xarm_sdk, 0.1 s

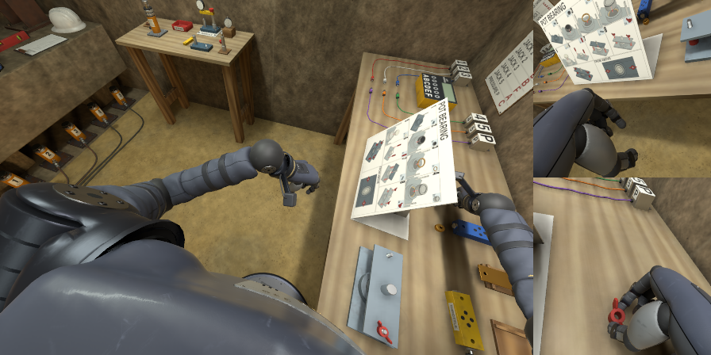R 685 -403 17, 12 21 -97, 87 -50 0, 8, tips 16 29 124, 15 60 126, 6 44 69, -10 40 61, -21 40 55. L 411 60 151, 0 0 -100, -68 74 0, 18, tips 15 -23 124, 15 -70 125, 6 -44 75, -10 -41 66, -22 -39 60. Base. Camera 113 31 678, 48 24 -84, 44 -90 0
right.set_servo_cartesian([684.6, -402.5, 16.8, -179.8, -14.0, 60.2])
right.set_gripper_position(68)
right.move_thumb(15.6, 29.4, 124.3)
right.move_index(15.4, 60.1, 125.8)
right.move_middle(6.4, 44.1, 69.1)
right.move_ring(-9.7, 40.1, 61.1)
right.move_little(-20.7, 40.1, 55.0)
left.set_servo_cartesian([411.2, 60.3, 151.0, -180.0, -0.3, -137.3])
left.set_gripper_position(163)
left.move_thumb(14.7, -23.4, 124.2)
left.move_index(15.4, -69.9, 124.9)
left.move_middle(6.4, -43.6, 74.8)
left.move_ring(-9.7, -40.5, 66.4)
left.move_little(-21.5, -39.2, 59.9)
base.move(0.0, 0.0, 0.0)

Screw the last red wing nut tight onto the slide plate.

right.set_servo_cartesian([674.2, -417.9, 42.6, -179.9, -14.0, 62.2])
right.set_gripper_position(0)
right.move_thumb(16.2, 45.6, 119.6)
right.move_index(17.6, 44.9, 120.8)
right.move_middle(6.3, 44.0, 67.0)
right.move_ring(-9.8, 40.1, 59.0)
right.move_little(-20.4, 40.2, 53.8)
left.set_servo_cartesian([411.1, 60.5, 151.2, -180.0, -0.3, -137.3])
left.set_gripper_position(166)
left.move_thumb(15.0, -22.7, 123.9)
left.move_index(15.5, -69.6, 124.9)
left.move_middle(5.8, -43.7, 74.2)
left.move_ring(-9.7, -40.5, 66.7)
left.move_little(-21.3, -39.2, 60.1)
base.move(0.1, 0.0, 0.0)
